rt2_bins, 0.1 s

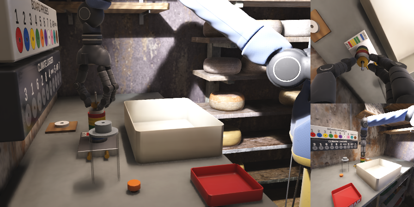R 527 -732 1012, 0 0 -100, -16 99 0, 34, tips 0 -29 177, 15 28 178, -15 27 178. Base. Camera 1162 -108 1222, -82 -52 -24, -53 85 -1

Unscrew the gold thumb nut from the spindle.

0 128 128 128 128 128 90 198 128 128 128 128 128 128 128 128 128 128 128 128
